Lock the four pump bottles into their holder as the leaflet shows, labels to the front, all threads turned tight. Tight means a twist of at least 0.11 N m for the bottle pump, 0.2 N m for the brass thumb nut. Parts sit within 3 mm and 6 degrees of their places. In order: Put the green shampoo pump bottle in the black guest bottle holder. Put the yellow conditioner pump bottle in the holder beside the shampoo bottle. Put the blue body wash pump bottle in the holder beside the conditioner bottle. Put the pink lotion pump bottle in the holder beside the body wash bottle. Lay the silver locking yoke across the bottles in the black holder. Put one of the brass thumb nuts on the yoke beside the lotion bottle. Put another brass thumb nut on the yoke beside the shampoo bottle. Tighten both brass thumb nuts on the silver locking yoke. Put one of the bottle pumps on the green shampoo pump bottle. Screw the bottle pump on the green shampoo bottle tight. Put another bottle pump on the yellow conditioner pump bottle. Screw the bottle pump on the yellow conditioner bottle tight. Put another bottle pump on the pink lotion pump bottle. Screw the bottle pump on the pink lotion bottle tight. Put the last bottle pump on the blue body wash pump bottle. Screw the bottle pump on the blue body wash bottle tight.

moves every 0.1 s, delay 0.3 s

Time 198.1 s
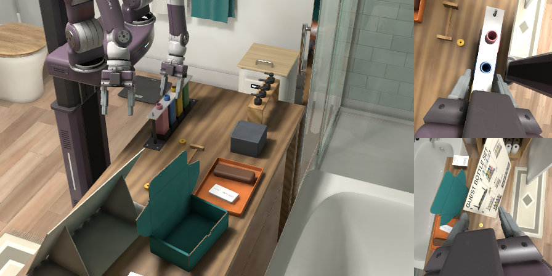C537 R432745600496584446400500507069e405640659 L462802713483589457407501537054e456682744

hold
hold
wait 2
L494501500
hold
hold
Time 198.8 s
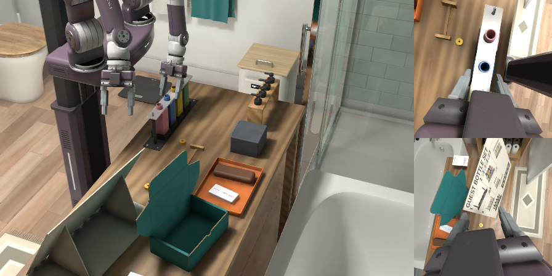C537 R432745600496584446400500507069e405640660 L461802714483589458407500537054e456682744

hold
L494491501
L495480499e511483501
L508473483500497499500
L515478470500494499497
L522489458499492499500
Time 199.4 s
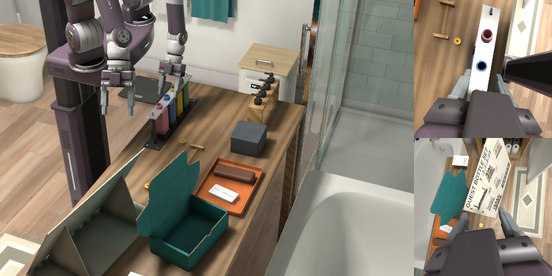C537 R432745600496584446400500507069e405640660 L460800715482589458407499537054e455681744

L525499452499490500500
L527504449499488500500
L527505450499486499500
Re508502498 L527506450499482499500e517515473
L526506450499478499500e513517474
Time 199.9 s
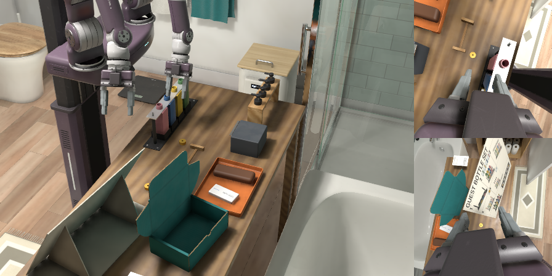C537 R432745600496584446400500507069e405639659 L470794697488589457403499525051e457675737

L526507449498472499500e507520475
L525508450498466499500
L519511458499463499500
L511512467499463498500
L502511480499470498500
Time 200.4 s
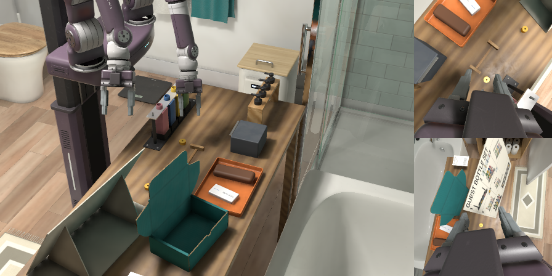C537 R432745600496584445400500507069e404640660 L485798672506589455401499486051e459682722

L495509491499479499500
L495505498499489499500
L497502499499496499500
hold
hold
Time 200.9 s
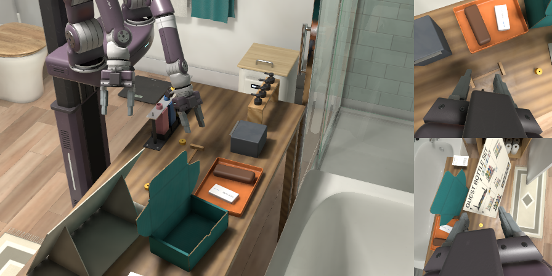C537 R432745600496584446400500507069e404640660 L488803660527589464421500439051e450696718

L498501500
hold
L499501500
L500501500
L499501501
hold
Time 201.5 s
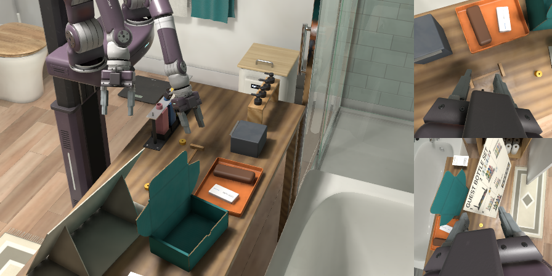C537 R432745600496584446400500507069e404640660 L488803660529589464422500438051e449698719

hold
hold
B499498500
B495490500
B489478499
B483466499
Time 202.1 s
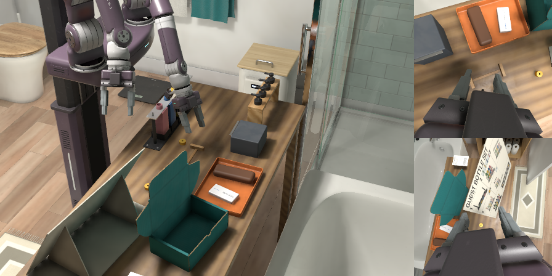C537 R432745600496584446400500507069e404640660 L489803660529589464422500438051e449698719

B479457499
B475448498
B473443498
B472441498
B472443498
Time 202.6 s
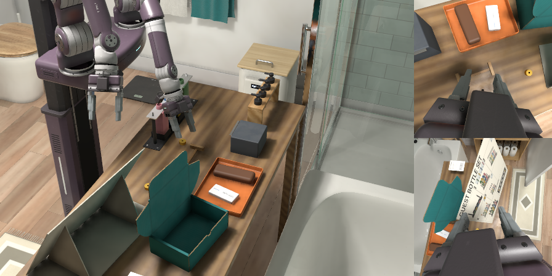C537 R421744591496584446400500507069e393640650 L478803651528589463421500438051e438698709

B473446498
B476453499
B481461499
B487472499
B493484499
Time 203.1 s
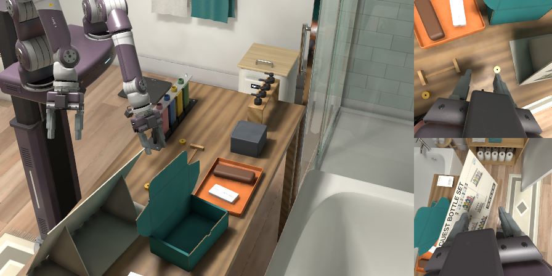C537 R396745568496584446400500508069e369640628 L453803628528589464421500439051e414698687

hold
hold
hold
hold
hold
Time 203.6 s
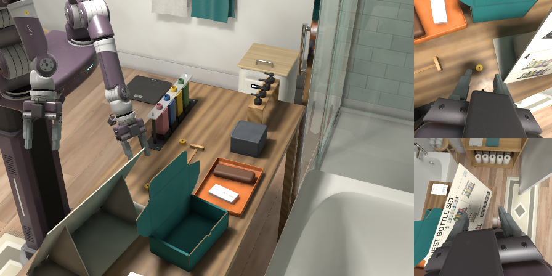C537 R385745558496584446400500508069e359640619 L443803618528589464421500439051e404698678

L496501498
hold
hold
hold
hold
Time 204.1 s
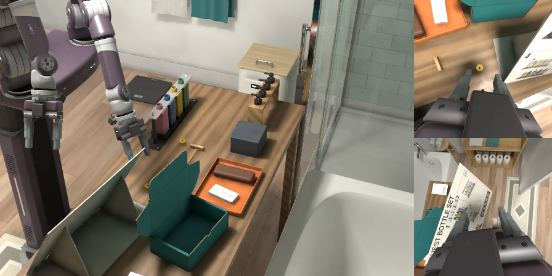C537 R385745559496584446400500508069e359640619 L443803618528589463421500439051e404698678

R497502499
Le510497496
L498501500e512495494
Le512495493
Le512496493
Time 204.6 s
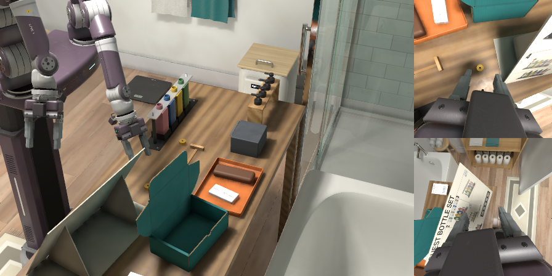C537 R386745559496584446400500508069e359640619 L443803619528589463421500439051e404698678

Re509501497 Le512496493
L498501500
Re508502498 Le511498495
Re508502498 L499500499e511498495
Re508502498 Le511498495
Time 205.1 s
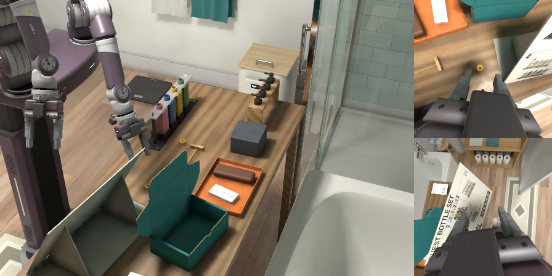C537 R386745559495584446400500508069e359639618 L443803619528589463421500439051e406695675

Re508502498 L499500498499500499500e511499495
hold
hold
L498500497
hold
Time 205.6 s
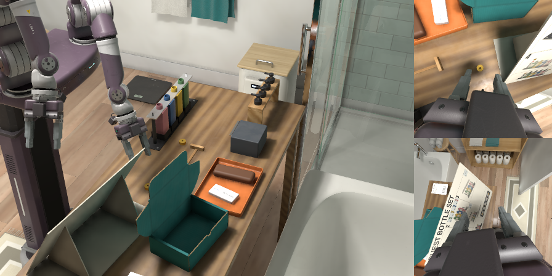C537 R386745559495584446400500508069e359639619 L443803619528589463421500439051e407692671

L496503496500501503500
L495507495501502507500
L496510498505502509500
L498512500509502510500
L498513502513502510500
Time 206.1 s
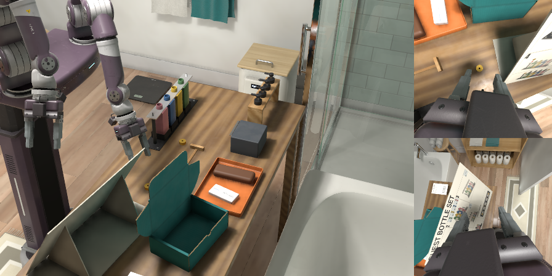C537 R386745559496584446400500508069e359639619 L443804618527589463420499439051e408692670

Re508502497 L497514505515501509500e525508480
L498517504512500506500
L503521506508499502500
L505518498499499496500
L502513492490499492500
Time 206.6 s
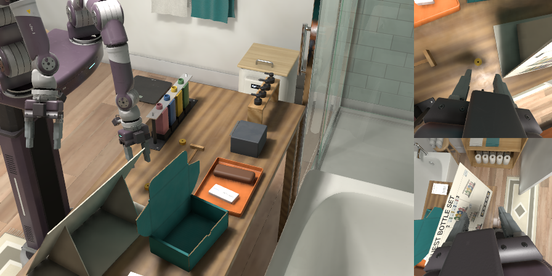C537 R386745559496584446400500508069e359639619 L441810618510596474419493442051e417690658

Re510501496 L501509492488499489500e491524523
L501508493488498488500e488525524
L501507495490497488500e492522516
L501507495493497491500e498518507
R497502498 L500506496496499494500e502513504
